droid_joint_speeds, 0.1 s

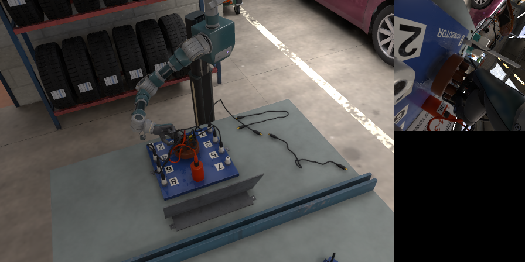R joints 142 132 -124 83 129 -76 -166, 358 -558 88, 96 -8 -28, 5 99 -11, 3, tips 16 34 106, 18 59 109, 6 45 62, -10 43 56, -22 42 51. Torso joints 707. Base. Camera 1401 -1193 1283, -59 44 -68, 66 75 -9

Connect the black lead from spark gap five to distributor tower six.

[-0.06, 0.00, 0.08, 0.13, 0.00, 0.03, 0.11, 1.00, 0.000, 0.000, 0.000, 0.000, 0.000, 0.000, 0.000, 0.000, 0.000, 0.000, 0.000, 0.000, 0.000, 0.000, 0.000, 0.000, 0.000, 0.000, 0.00]
